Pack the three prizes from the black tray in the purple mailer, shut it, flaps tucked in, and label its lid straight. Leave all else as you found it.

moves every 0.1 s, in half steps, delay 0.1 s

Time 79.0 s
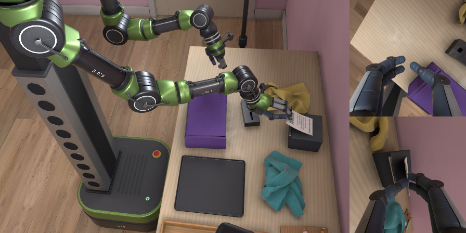C553 R577760441587546480544411490000t500494643i512506646m488506646e453705431 L520758509512597521547513413011t500514644i512486646m488486646e422720528

R467434508499498494500
R431454514 L499498492494502499500
R398476522499496494500 L496498480485504497500
R379494528499496494500 L494500465475506496500
R371502527499494494500 L494500452469508495500
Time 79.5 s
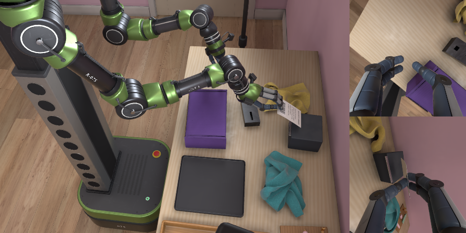C553 R564749444589543482542410491000t500494643i512506646m488506646e442711430 L520758507513598515546508411018t500518646i512483647m488483647e421720528

R371504527499494494500 L494502444462510494500
R371506529499494494500 L494502442460510493500
R371506529499496494500 L493502440460512493500
R371504529499494494500 L493502440460512493500
R371504527499494494500 L494502442458512493500
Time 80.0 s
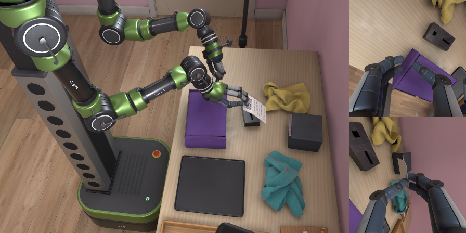C553 R536750451591539485538408493000t500494643i512506646m488506646e415719424 L519759494517598486538480410018t500518646i512483647m488483647e418720529

R371504527499494494500 L494502442458510493500
R373506529t500509496i500488494m500489495 L494504442460510493500
R375504528499494496500 L494504442460510493500
R388504524499494496500 L495504450464510494500
R408504518 L495502460471508497500
